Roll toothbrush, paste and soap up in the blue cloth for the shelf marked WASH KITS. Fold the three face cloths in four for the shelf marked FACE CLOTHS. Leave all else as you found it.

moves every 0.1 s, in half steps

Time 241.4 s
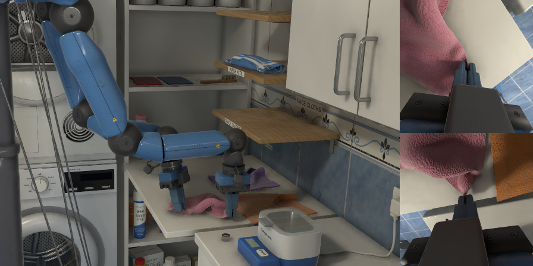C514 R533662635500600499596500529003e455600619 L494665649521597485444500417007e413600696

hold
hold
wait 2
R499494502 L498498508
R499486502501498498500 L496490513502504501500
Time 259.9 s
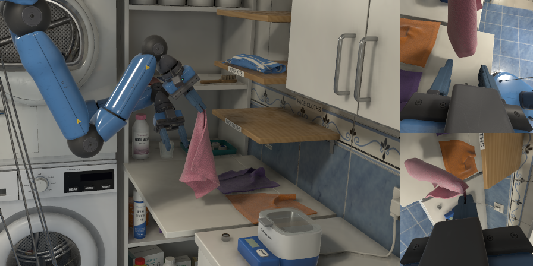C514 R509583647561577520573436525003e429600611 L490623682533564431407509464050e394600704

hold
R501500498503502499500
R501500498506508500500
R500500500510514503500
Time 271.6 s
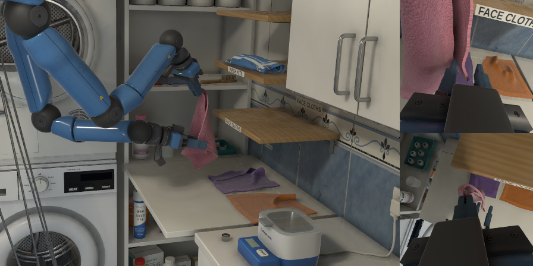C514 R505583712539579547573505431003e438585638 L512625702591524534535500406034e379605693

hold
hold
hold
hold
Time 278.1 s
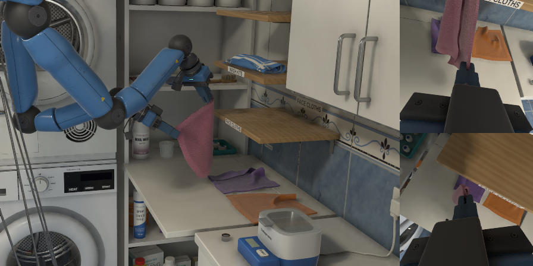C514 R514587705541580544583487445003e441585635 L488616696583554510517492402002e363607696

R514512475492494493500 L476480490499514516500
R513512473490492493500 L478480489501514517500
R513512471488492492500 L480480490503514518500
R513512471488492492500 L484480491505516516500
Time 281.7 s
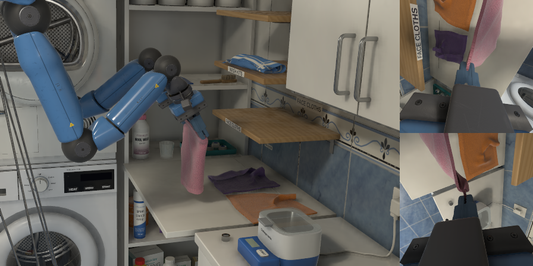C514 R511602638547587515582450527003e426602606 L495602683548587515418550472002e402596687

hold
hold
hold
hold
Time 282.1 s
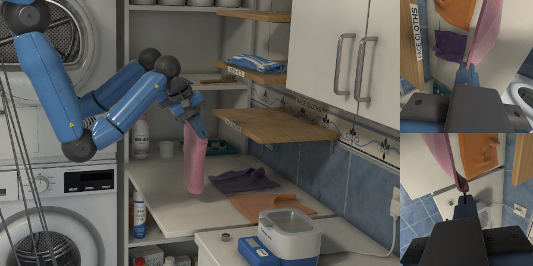C514 R511602638548587515582450527003e426602606 L495602683548586515418550472002e402596687

hold
hold
hold
hold
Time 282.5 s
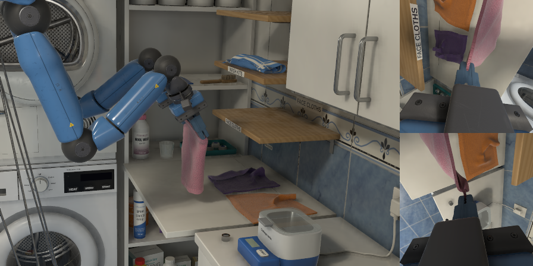C514 R511602638547587515582450527003e426602606 L495602683548587515418550472002e402596687

hold
hold
hold
hold
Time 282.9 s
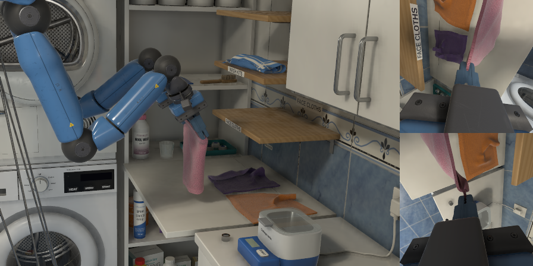C514 R511602638547587515582450527003e426602606 L495602683548587515418550472002e402596687

hold
hold
hold
hold
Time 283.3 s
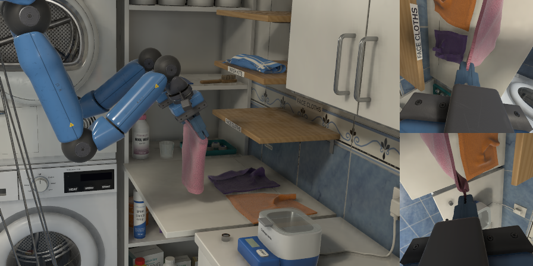C514 R511602638548587515582450527003e426602606 L495602683548587515418550472002e402596687

hold
hold
R501500498
R502500494 L499500502
R503500490 L499500504
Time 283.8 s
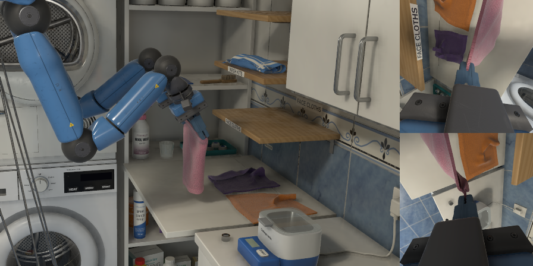C514 R511602637547587515582450527003e426602606 L495602683548587515418550472002e402596687

R504500487 L496500505
R505500485 L496500505
R505498485 L498498506
R505498485 L498498508
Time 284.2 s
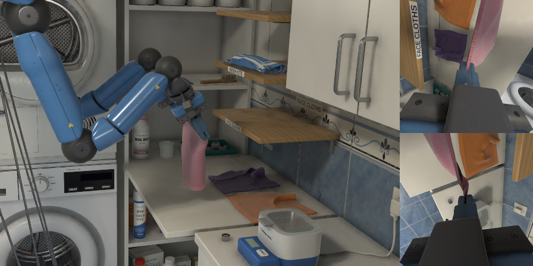C514 R512602635547587516582450527003e426602605 L495602684548587515418550472002e402596688

R505500485
R504500489 L499500504
R500500492 L499500504
hold
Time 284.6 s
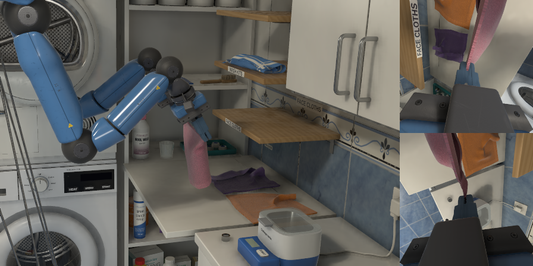C514 R513602632547587516582450527003e426602604 L495602685548586515418550472002e402596688

hold
hold
hold
hold
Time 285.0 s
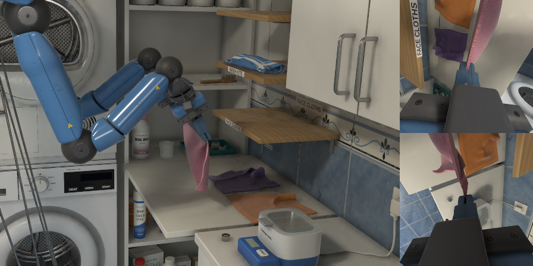C514 R512602632547587516582450527003e426602604 L494602685548586515418550472002e402596688

hold
hold
hold
hold
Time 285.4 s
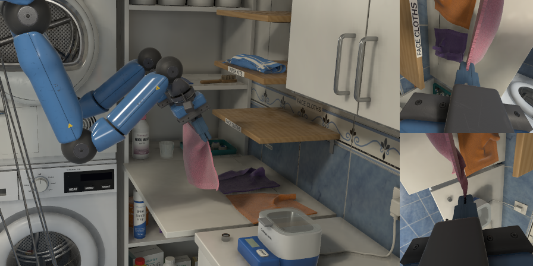C514 R512602632547587516582450527003e426602604 L494602685548587515418550472002e402596688

hold
hold
hold
hold
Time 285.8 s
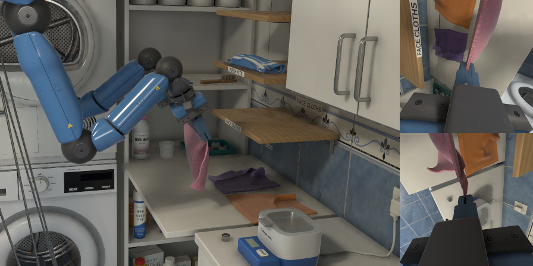C514 R512602632547587516582450527003e426602604 L494602685548587515418550472002e402596688

hold
hold
hold
hold
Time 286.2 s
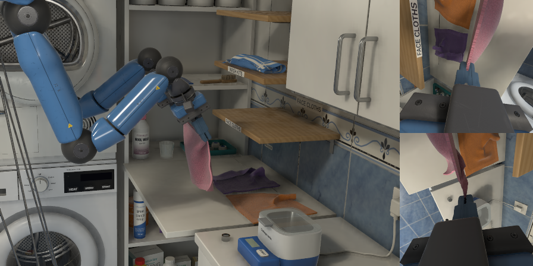C514 R512602632547587516582450527003e426602604 L494602685548587515418550472002e402596688

hold
hold
hold
hold
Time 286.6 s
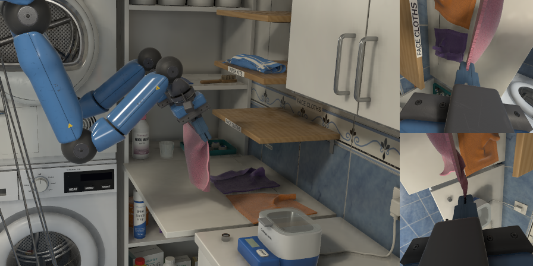C514 R512602632547587516582450527003e426602604 L494602685548587515418550472002e402596688

hold
hold
hold
hold
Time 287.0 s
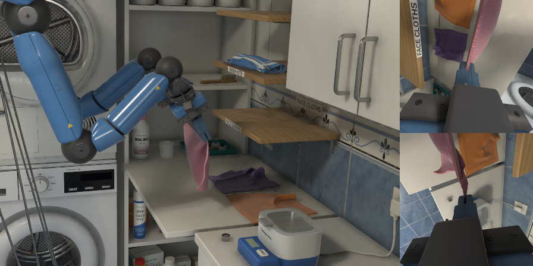C514 R512602632547587516582450527003e426602604 L494602685548587515418550472002e402596688

hold
hold
hold
hold
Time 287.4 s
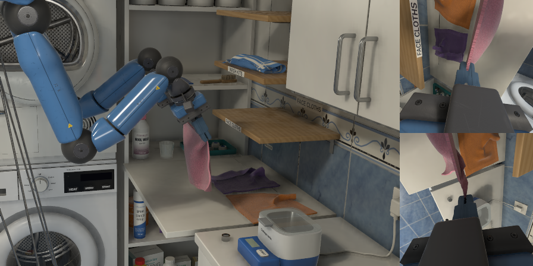C514 R512602632547587516582450527003e426602604 L494602685548587515418550472002e402596688

hold
hold
hold
hold
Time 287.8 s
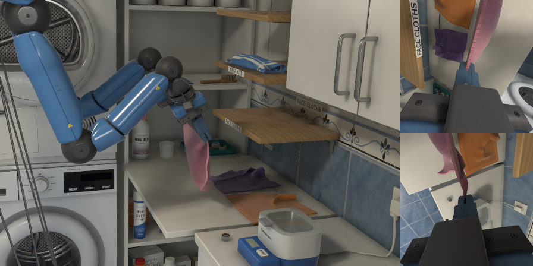C514 R512602632547587516582450527003e426602604 L494602685548587515418550472002e402596688

hold
hold
hold
hold
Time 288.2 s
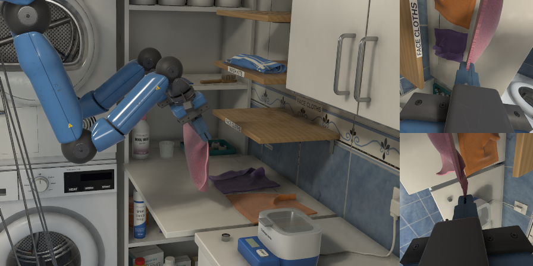C514 R512602632547587516582450527003e426602604 L494602685548587515418550472002e402596688

hold
hold
hold
hold
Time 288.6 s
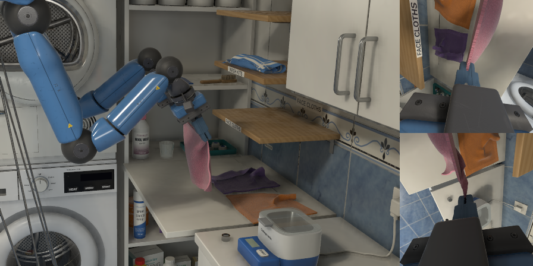C514 R512602632547587516582450527003e426602604 L494602685548587515418550472002e402596688

hold
hold
hold
hold
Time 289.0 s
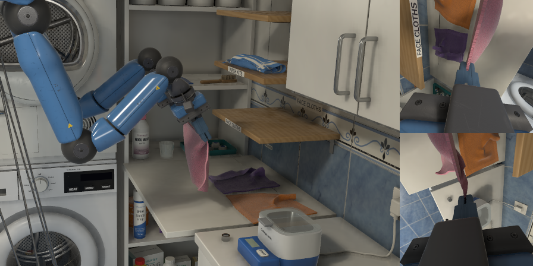C514 R512602632547587516582450527003e426602604 L494602685548587515418550472002e402596688

R495500496 L492500498
R485500493 L485500495
R474500490499500502500 L473500492501500503500
R467500485 L464500487
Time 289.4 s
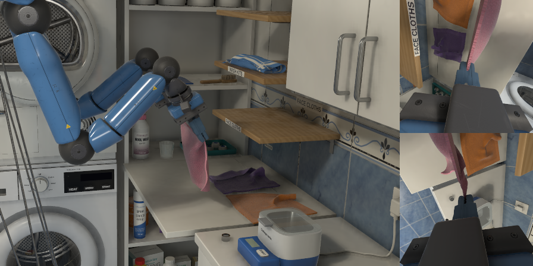C514 R510602631547587516582451528003e424603603 L491602684547587516418550472002e400597688

R461500484499500502500 L459500485499500502500
R457502482 L457500484
R457502482499500502500 L459502483499500502500
R459504483 L459504485499502504500
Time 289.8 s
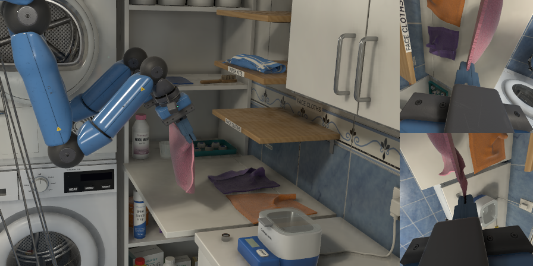C514 R502602628546587516583451528003e417605601 L483602681547587515418549472002e394600687

R461504484497500503500 L459504485
R459504483 L459504483501500504500
R457506482499500504500 L459506485501500504500
R455508482498500506500 L455508484498500506500
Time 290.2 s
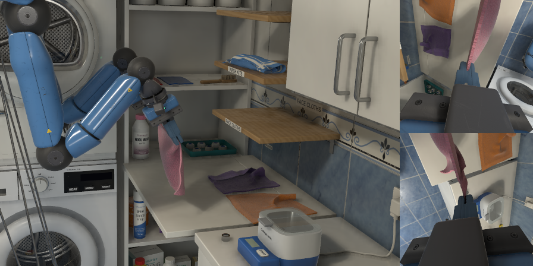C514 R491603624544589515584454528003e410606599 L473603677544588515416547472002e388602687

R454512481496500507500 L454512481498500508500
R452516481496500507500 L452518481498500508500
R455522482498500508500 L457524484498500508500
R463526484497500510500 L462528486498500508500
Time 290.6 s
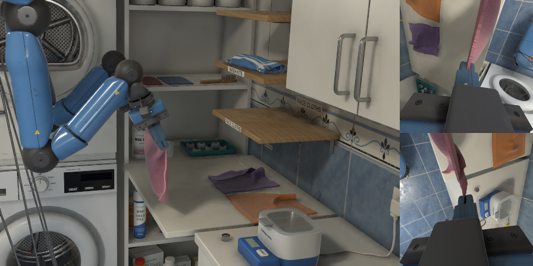C514 R481607620539591513586459529003e401607596 L463607673540591513414542471002e381604688

R476528490497500510500 L476530490497502510500
R489532494497500510500 L489532494496502511500
R499540497494500511500 L498538499496500513500
R506546502494500513500 L503544503496500513500
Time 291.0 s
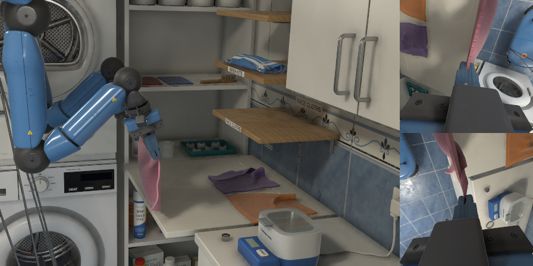C514 R477614618532594511589466530003e397607595 L459614672533594511411534470002e379605689

R511542506496500511500 L509540505496500513500
R515534505496500511500 L513532506496500511500
R521524507497500510500 L520524509497500510500
R528516511495500509500 L528516511495500509500
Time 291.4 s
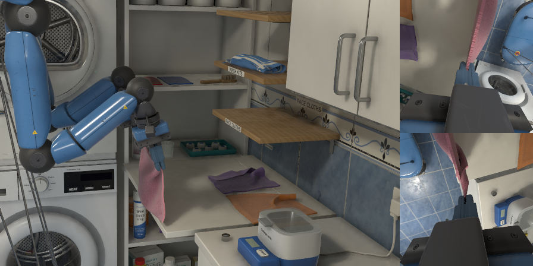C514 R481622620524597508592475531003e401607596 L462622673524597508408526469002e381604689

R536512513496500507500 L537512516495500509500
R541512515498500508500 L543512518498500508500
R545510518498500508500 L543510518498500508500
R545510518498500508500 L543510518498500508500
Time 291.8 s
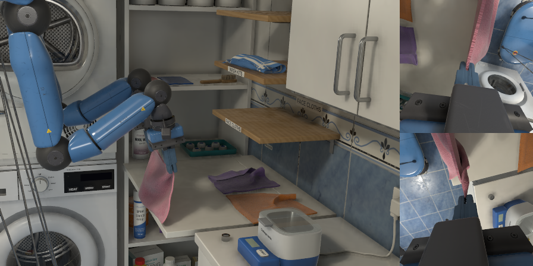C514 R488625623518598506593481531003e412606600 L470624676519598506407520469002e390601689

R541512515498500508500 L543512518498500508500
R539514515496500507500 L539512516497500510500
R538514514496500507500 L538514514497500510500
R535516515497500510500 L536518513498500508500
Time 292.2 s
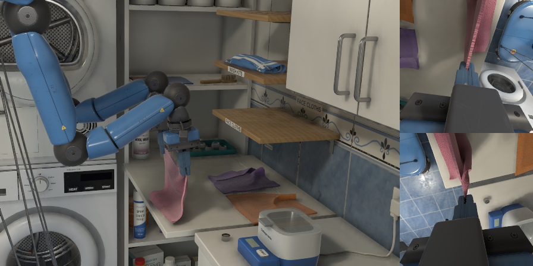C514 R498628626512599503594488532003e423603603 L480628680511599503406512468002e400597690

R535520515497500510500 L534520513498500508500
R536520513498500508500 L535520515498500508500
R534522513498500508500 L535520515497500510500
R534522513498500508500 L532522512497500510500
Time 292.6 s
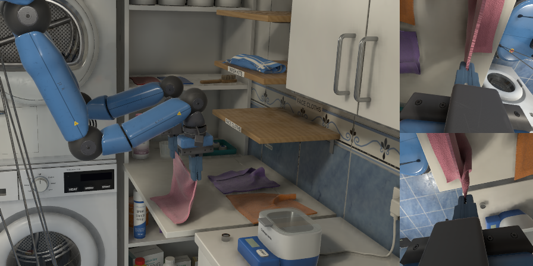C514 R506633629504600502595495532003e432600606 L488632683505600502405505468002e408593690

R532524512496500507500 L530524512496500507500
R530526512496500507500 L530526512496500507500
R528526511498500506500 L527526513498500508500
R526528510498500506500 L527528513498500506500
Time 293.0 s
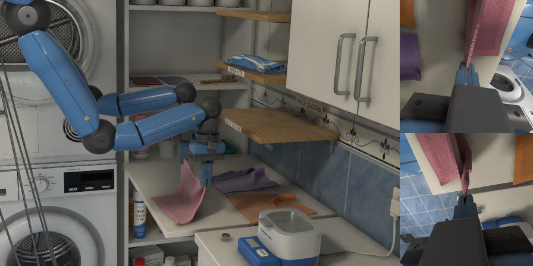C514 R513638632499600499595502532003e439596609 L495638685499600499405499468002e416587692

R527530508498500506500 L526530510498500506500
R527532508498500506500 L527532508498500506500
R522532509498500506500 L524532510498500506500
R518530508498500506500 L520530509498500506500
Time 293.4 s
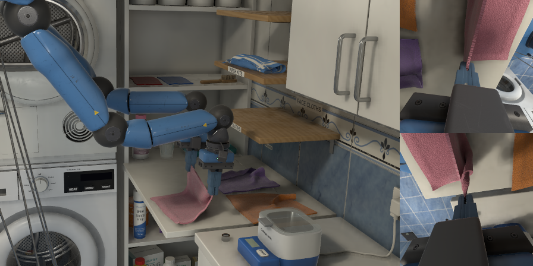C514 R519646634493600498594507532003e447591611 L501645687494600498405494468002e425579693

R513522504 L513522506499500504500
R510514503497500501500 L507514504499500502500
R504506501
L500500500
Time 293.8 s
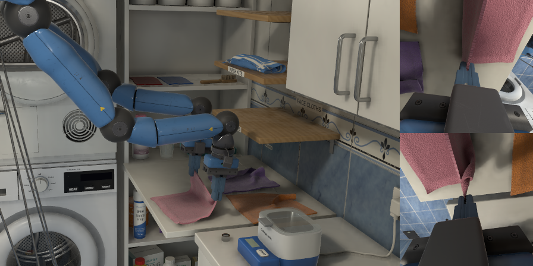C514 R521649635491600497594509532003e450588612 L503649688492600497405492468002e429575693

hold
L498498499499500502500
hold
L500500500
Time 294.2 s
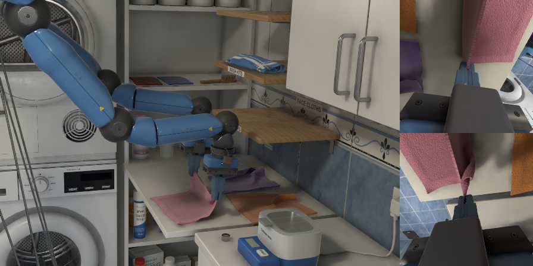C514 R521649635492600497594509532003e450588612 L503649688492600497406491468002e429574693

R496500499501500496500 L496500499501500496500
R490500497505500491500 L491498495503498490500
R483498493507498485500 L482498492505498485500
R478496489506498481500 L474498490509498480500
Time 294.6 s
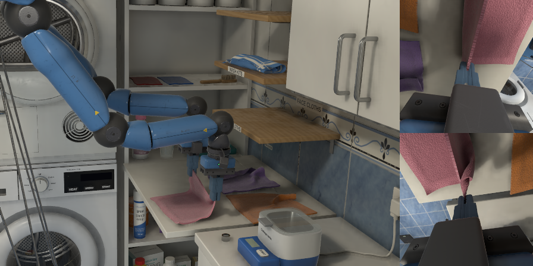C514 R520649634496600499595504532003e444593610 L502649687497600498405497467002e422582692

R474496488507498477500 L468498488510498476500
R474498488510496476500 L468498488510496474500
R474500488510496476500 L470498488511496472500
R474500488510498476500 L473500487511498472500
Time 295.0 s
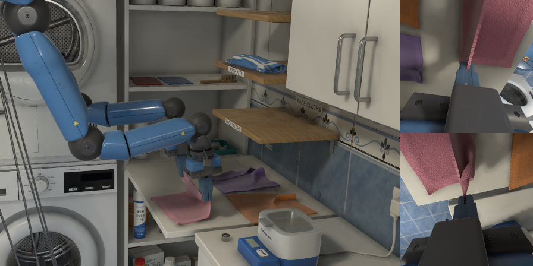C514 R514649632514599505593485534003e429601605 L495648685516599505407517466002e404595691

R473504487509498478500 L472504489511498472500
R471510487509496478500 L470506488511496472500
R471516487509496478500 L471512487513496473500
R471518487509498478500 L471516487513498473500
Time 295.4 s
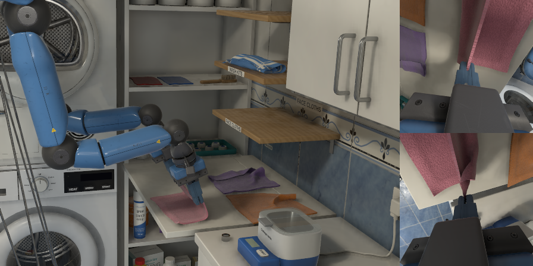C514 R507651629532594513587465535003e412606599 L488650682538591515415541466002e387602690

R473520487509498478500 L471518487511498472500
R473520487509498478500 L470520488511496472500
R473520487509498480500 L472520489510498474500
R474520488508498482500 L473520487510498476500
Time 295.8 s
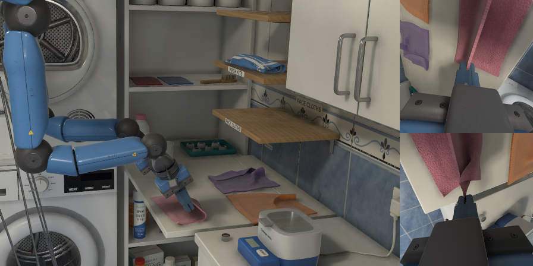C514 R501655626547586520579449533003e396607595 L481654679556580523426560469002e373606691

R476522488505498483500 L473522487511498478500
R476524488507500483500 L474526490511498478500
R478526489507500485500 L476526490509498480500
R480524491506498487500 L478524491508500482500
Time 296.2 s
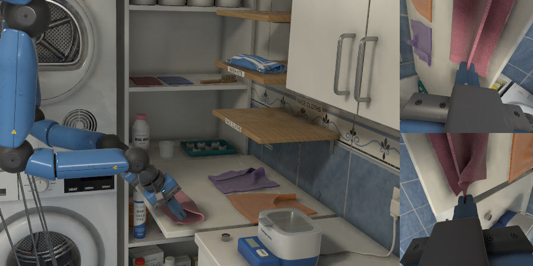C514 R496660624557579524572438531003e385606592 L476659677567568529438573473002e365607694

R487518494504498489500 L483518493506500487500
R491512495502500492500 L491514495503500490500
L496508499
hold
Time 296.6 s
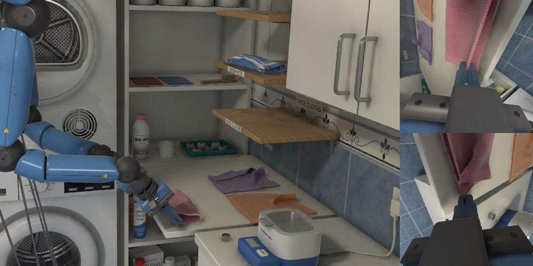C514 R493663623561575526568433530003e381605592 L473662675572562530443578475002e362607695

hold
R500500500
hold
L500498500501498498500
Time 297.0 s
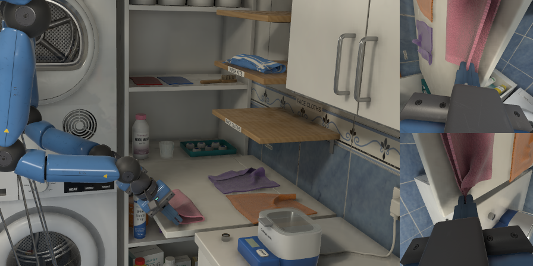C514 R494663623561575526568434530003e381605592 L473662676572562530443578475002e362607695

hold
L500500500
hold
R501500498500500500513 L500500500500500500513
hold
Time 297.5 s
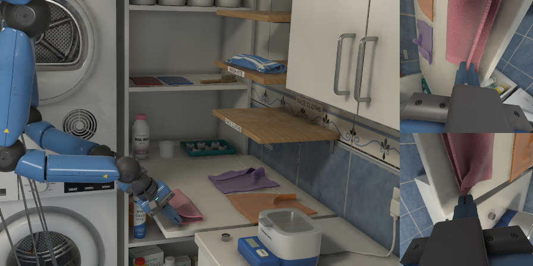C514 R494663623561575526569434530004e381605592 L473662675572562531444579474002e362607694

R501500496
R503500497
R503500497
R501500496
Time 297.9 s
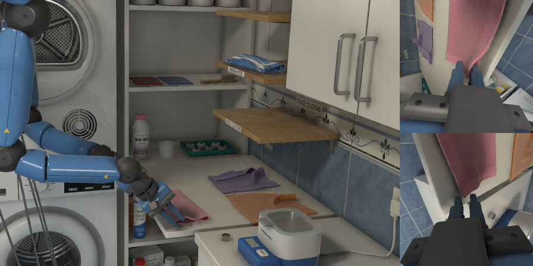C514 R494663622561575526569434530016e381605592 L473662676572562531444579474015e362607694

hold
hold
R500498494 L494498500
R500496485 L487496500
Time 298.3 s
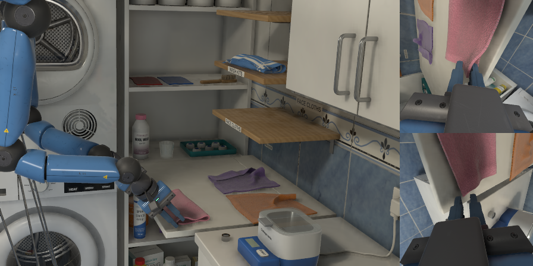C514 R494663621561575526569434530016e381605592 L472662676572562531444579475015e362607695

R501494477 L479490500
R503490470500500500504 L475486500500500500503
R502486467503506503500 L474484502499500502500
R499484468508512509507 L480482504497498503507
